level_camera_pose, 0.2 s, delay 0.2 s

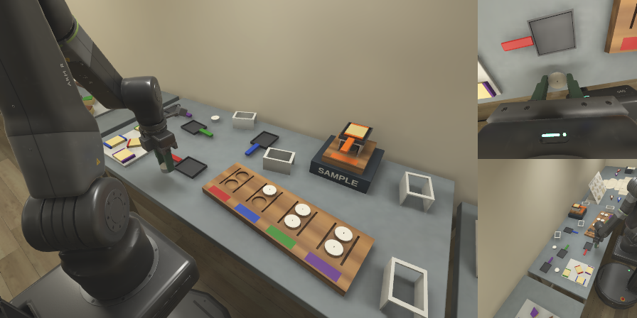R -242 440 541, -1 100 0, 73 0 -69, 37. Base. Camera 512, -3 62 78, 100 5 0
R439610385499600500573500431037 B500500500

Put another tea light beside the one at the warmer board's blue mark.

R464610375500600500573500431034
